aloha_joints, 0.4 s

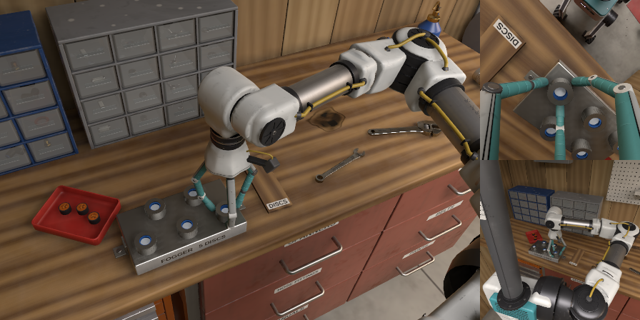R joints 102 24 -87 119 98 -92 0, 479 30 52, 0 0 -100, -10 99 0, 45, tips 0 -29 199, 25 14 199, -25 15 199. Torso joints 278. Camera 64 313 725, 56 -42 -72, -57 -82 4
[1.778, 0.423, -1.518, 2.083, 1.704, -1.608, -0.009, 0.26, 0.000, -0.029, 0.199, 0.025, 0.014, 0.199, -0.025, 0.015, 0.199, 0.278]

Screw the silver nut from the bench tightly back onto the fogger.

[1.736, 0.421, -1.478, 2.085, 1.680, -1.645, -1.077, 0.26, 0.000, -0.029, 0.199, 0.025, 0.014, 0.200, -0.025, 0.015, 0.199, 0.279]
